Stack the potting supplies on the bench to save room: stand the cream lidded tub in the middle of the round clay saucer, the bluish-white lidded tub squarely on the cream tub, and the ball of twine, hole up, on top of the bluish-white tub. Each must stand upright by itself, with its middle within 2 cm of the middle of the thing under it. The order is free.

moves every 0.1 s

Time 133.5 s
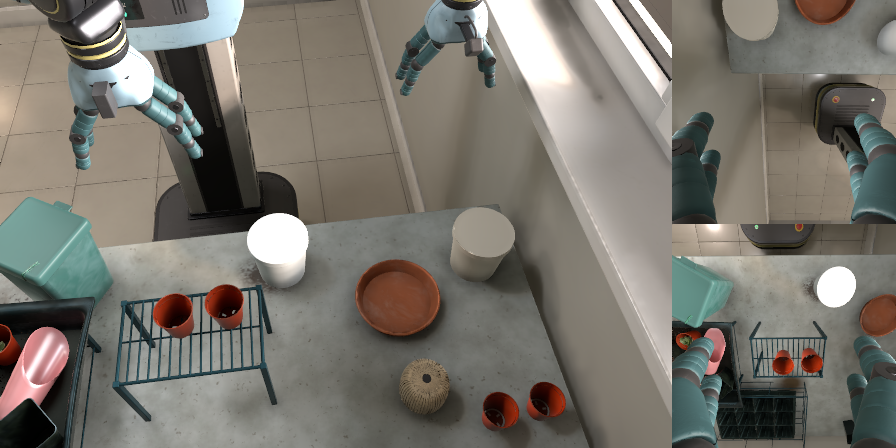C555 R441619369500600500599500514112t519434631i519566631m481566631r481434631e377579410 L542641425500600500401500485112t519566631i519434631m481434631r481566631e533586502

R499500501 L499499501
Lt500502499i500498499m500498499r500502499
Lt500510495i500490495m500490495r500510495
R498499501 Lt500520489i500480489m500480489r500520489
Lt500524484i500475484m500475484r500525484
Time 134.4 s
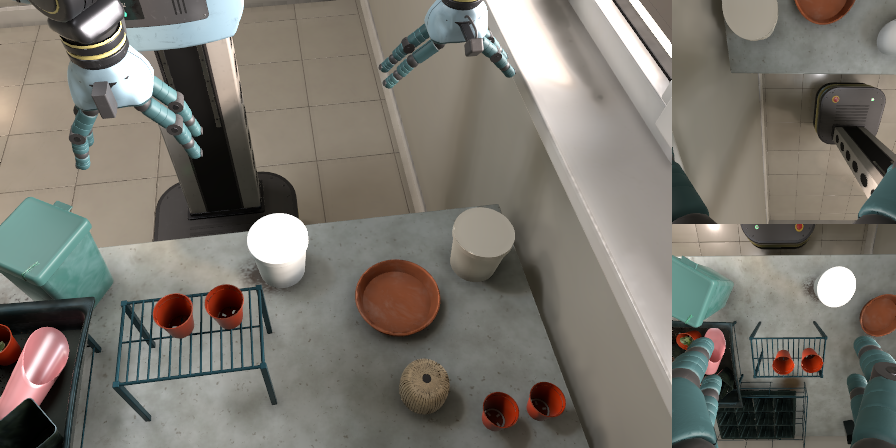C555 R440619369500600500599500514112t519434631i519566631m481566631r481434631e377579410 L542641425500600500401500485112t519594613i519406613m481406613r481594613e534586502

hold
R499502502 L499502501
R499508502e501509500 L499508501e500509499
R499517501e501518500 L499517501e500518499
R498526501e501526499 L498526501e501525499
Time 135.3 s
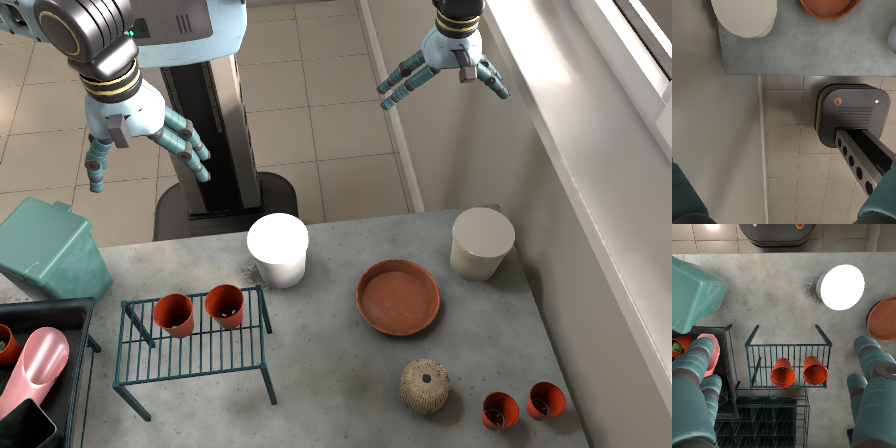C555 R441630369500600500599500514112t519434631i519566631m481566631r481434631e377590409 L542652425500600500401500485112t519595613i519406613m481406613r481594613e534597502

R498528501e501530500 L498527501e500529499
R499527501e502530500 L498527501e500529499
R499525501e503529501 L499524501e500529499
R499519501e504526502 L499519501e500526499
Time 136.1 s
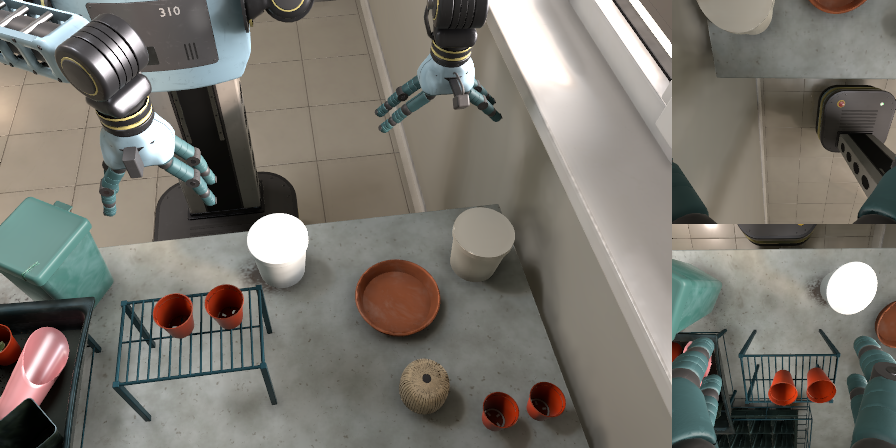C555 R441643369500600500599500514112t519434631i519566631m481566631r481434631e377603410 L542664425500600500401500485112t519595613i519406613m481406613r481594613e533610502

L502506491t500496503i500504503m500504503r500496503
L506514480499499499500t500486509i500513509m500513509r500487509
L511524465498498498500t500487508
R499500501 L514532454497497496500t500487508i500513508m500513508r500487508
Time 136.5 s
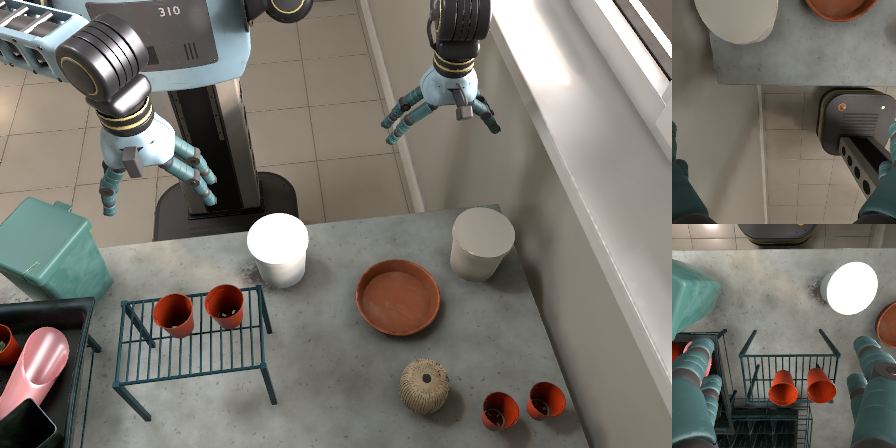C555 R440643369500600500599500514112t519434631i519566631m481566631r481434631e377603410 L543668420500600500401500485112t519584620i519414619m481414619r481586619e536612497

L516536449494492493500t500489507i500511507m500511507r500489507
L516537450489487489500t500495503i500510506m500510506r500490506
L512530462484481484500t500496503i500506504m500506504r500494504
L506519476480478481500t500497502i500507503m500507503r500493503
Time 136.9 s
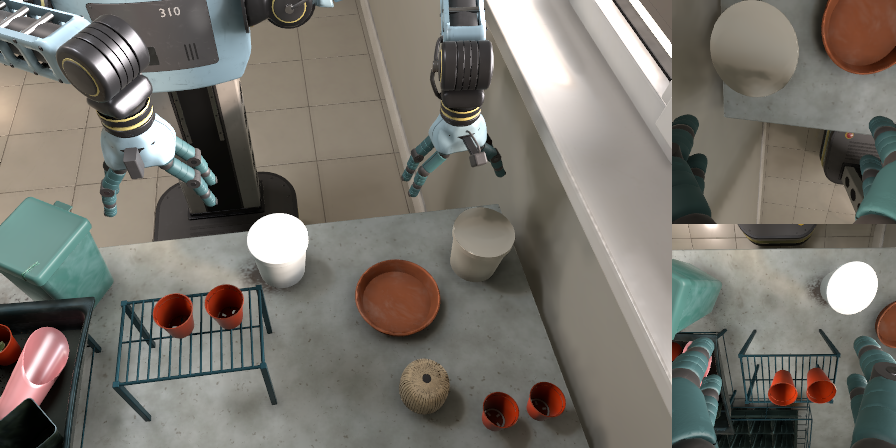C555 R441643368500600500599500514112t519434631i519566631m481566631r481434631e377603410 L549679405511599493404509473112t519575625i519425626m481425626r481575626e541619486

L499507490477476481500t500483506i500525508m500525508r500475508
L495500500475476482500t500495502i500508504m500508504r500492504
L493495505474476483500t500485505i500526507m500526507r500474507
L493494507473476485500t500508498i500489496m500489496r500512496
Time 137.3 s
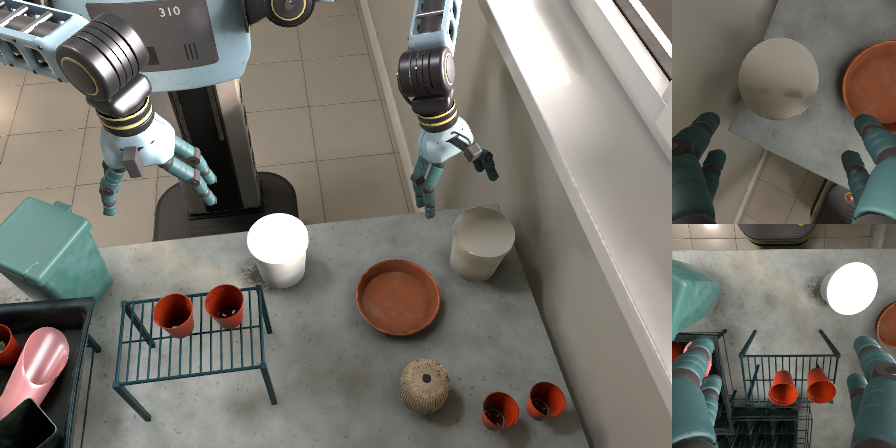C555 R440643369500600500599500514112t519434631i519566631m481566631r481434631e377603410 L550680403535591476418518446109t519565630i519440632m481440632r481560632e538614490

L495496504472476488500
L497499500471478491500i500483494m500483494r500517494
L500505493474483494500t500504498
L504510488479487497500
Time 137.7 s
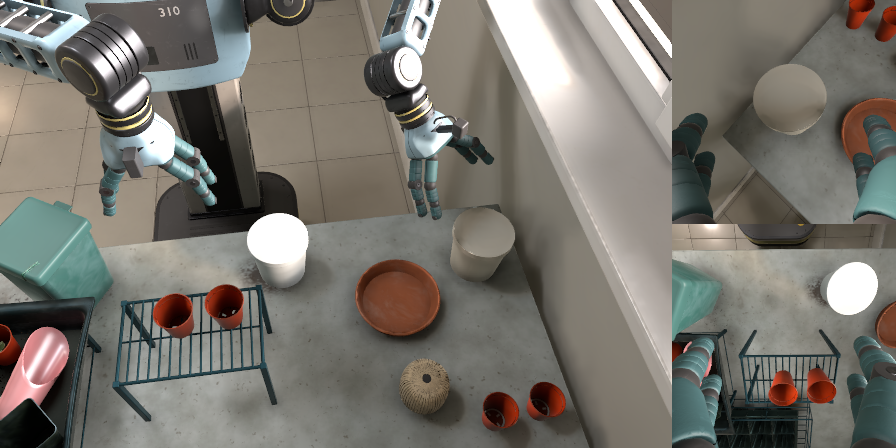C555 R440643369500600500599500514112t519434631i519566631m481566631r481434631e377603410 L549680402553576463435508424112t519572628i519429628m481429628r481571628e537612493

L504510489
L502506493493496500500
L500502497
L499500500
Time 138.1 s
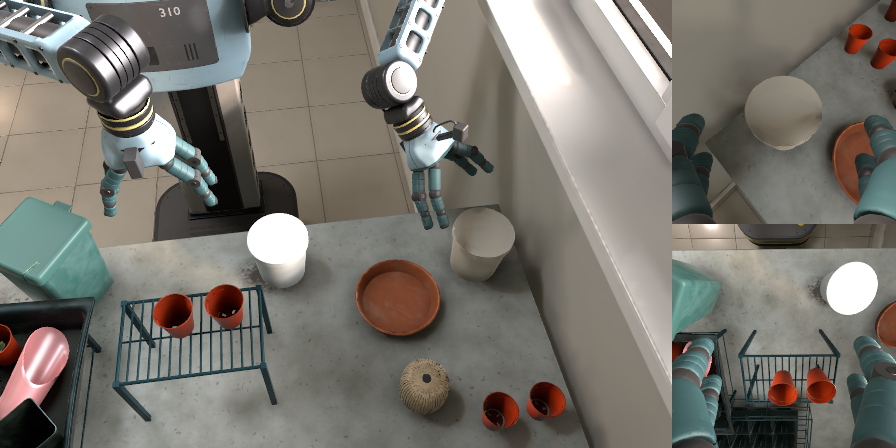C555 R441643369500600500599500514112t519434631i519566631m481566631r481434631e377603410 L551682399557571458440500420112t519573627i519428628m481428628r481572628e539616491

hold
hold
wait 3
L498498502
hold
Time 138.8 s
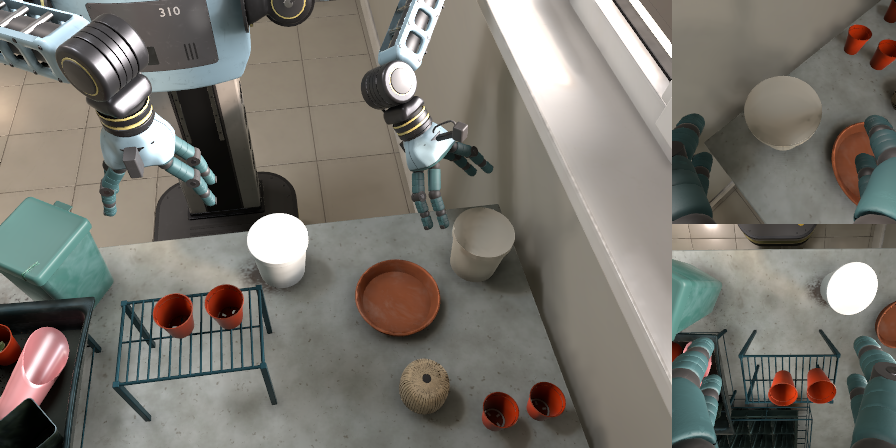C555 R441643369500600500599500514112t519434631i519566631m481566631r481434631e377603410 L551682399557571458440500420112t519573627i519428628m481428628r481572628e539616491

hold
hold
hold
L505508497
L511519492
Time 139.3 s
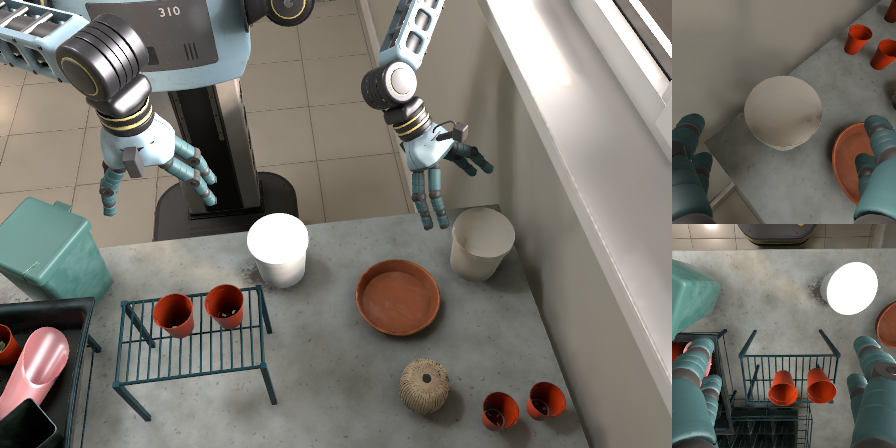C555 R440643369500600500599500514112t519434631i519566631m481566631r481434631e377603410 L551683399557571458440500420112t519573627i519428628m481428628r481572628e539616491

L519533486
L524541483
L525543483
L522539485
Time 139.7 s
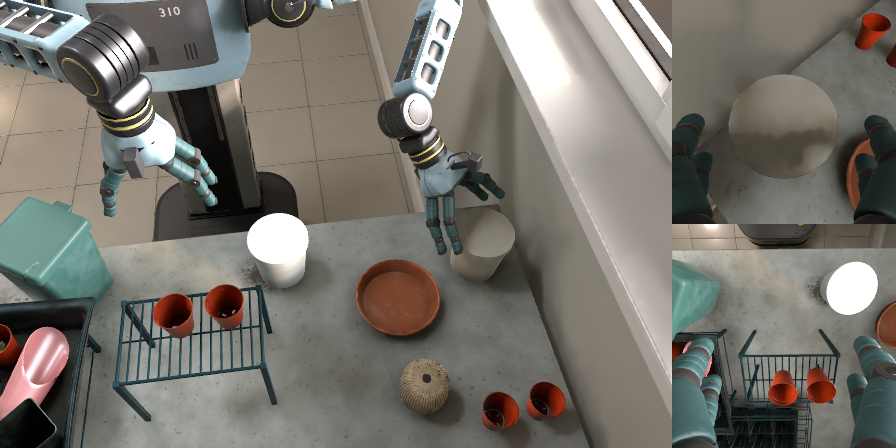C555 R441643369500600500599500514112t519434631i519566631m481566631r481434631e377603410 L559695394556571458440500420112t519573627i519428628m481428628r481572628e542626487

L517531488
L513523491
L508514494
hold
